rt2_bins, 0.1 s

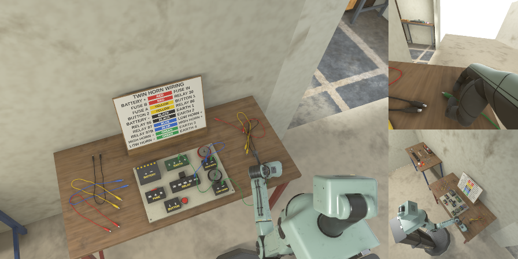R 528 -254 11, 45 -12 -88, -26 -97 0, 8, tips 23 37 129, 24 76 130, 8 52 89, -14 48 80. Base. Camera -84 447 1574, 52 -21 -83, -33 -94 3

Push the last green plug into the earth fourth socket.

0 129 128 124 128 128 128 237 128 128 128 128 128 128 128 128 128 128 128 128 128 128 128
